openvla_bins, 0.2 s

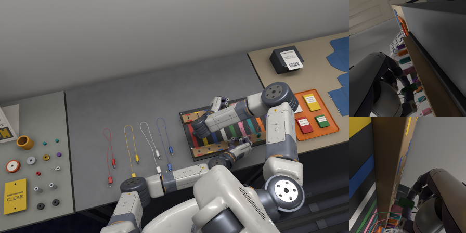R 255 -44 1228, 89 -2 45, -24 -87 43, 3, tips 18 34 106, 18 59 108, 7 45 64, -10 43 57, -22 42 52. L 286 91 1163, 10 -68 73, -100 -8 6, 1, tips 18 -35 107, 18 -56 108, 7 -44 64, -10 -43 57, -22 -41 52. Base. Camera 1936, 0 -45 -89

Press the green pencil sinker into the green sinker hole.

128 128 128 128 128 128 0 128 125 130 128 131 130 128 128 128 128 129 127 128 129 127 128 129 129 128 128 128 0 128 128 128 128 128 128 128 128 128 128 128 127 128 128 128 128 128 128
